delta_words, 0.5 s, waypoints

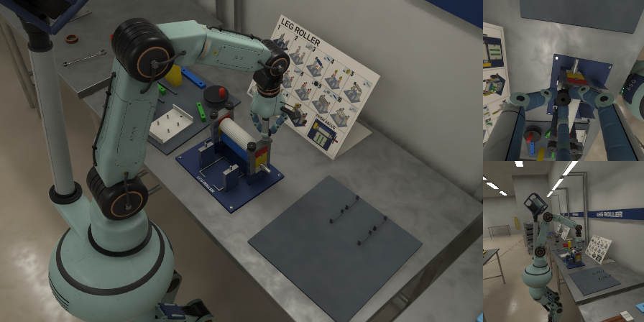R 71 1021 1006, 0 100 0, -94 0 -35, 21, tips 0 -19 146, 16 9 146, -16 9 146. Base. Camera 2076, 0 75 66, 100 0 0

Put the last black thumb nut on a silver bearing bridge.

R right 1 down 11 tipaway 0 close 16t500505498i494496497m505497497
